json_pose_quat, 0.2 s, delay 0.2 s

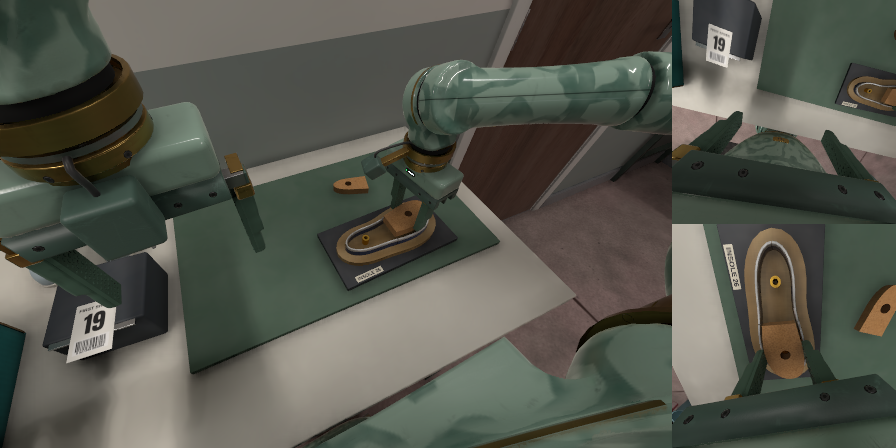R 395 -291 67, 0 -1 -100, 99 15 0, 49. L 323 28 242, 0 0 -100, 0 -100 0, 110. Camera 155 -33 453, 55 -27 -79, -44 -90 0
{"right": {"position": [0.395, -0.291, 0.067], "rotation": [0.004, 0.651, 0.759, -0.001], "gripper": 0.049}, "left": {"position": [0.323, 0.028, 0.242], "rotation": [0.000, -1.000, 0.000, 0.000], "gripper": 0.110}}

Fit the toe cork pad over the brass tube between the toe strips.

{"right": {"position": [0.393, -0.291, 0.065], "gripper": 0.041}}
